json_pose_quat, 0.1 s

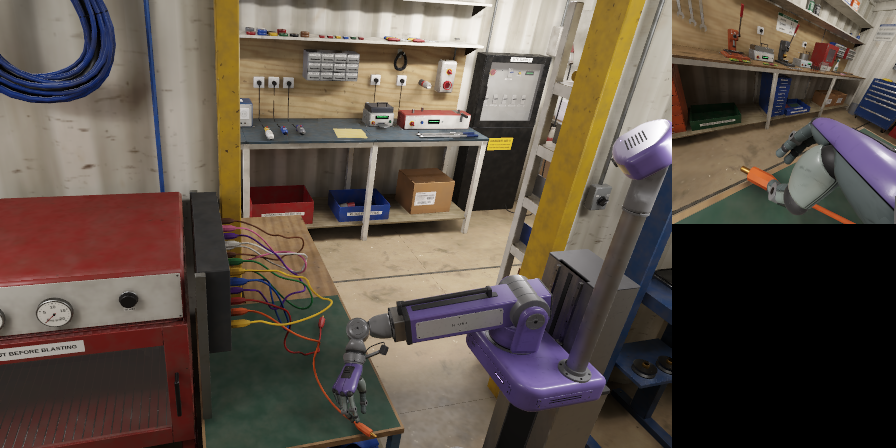R 560 75 56, -21 42 -88, 77 63 11, 31, tips 15 24 122, 24 71 123, 6 70 123, -9 31 78, -19 32 70. Base. Camera 976 1013 1157, -27 -85 -45, -96 27 8
{"arm": {"position": [0.560, 0.075, 0.056], "rotation": [0.188, -0.403, -0.883, -0.150], "gripper": 0.031, "thumb": [0.015, 0.024, 0.122], "index": [0.024, 0.071, 0.123], "middle": [0.006, 0.070, 0.123], "ring": [-0.009, 0.031, 0.078], "little": [-0.019, 0.032, 0.070]}, "base": [0.000, 0.000, 0.000]}

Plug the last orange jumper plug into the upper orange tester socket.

{"arm": {"position": [0.558, 0.077, 0.051], "middle": [0.006, 0.071, 0.123], "ring": [-0.009, 0.031, 0.077], "little": [-0.018, 0.033, 0.070]}}
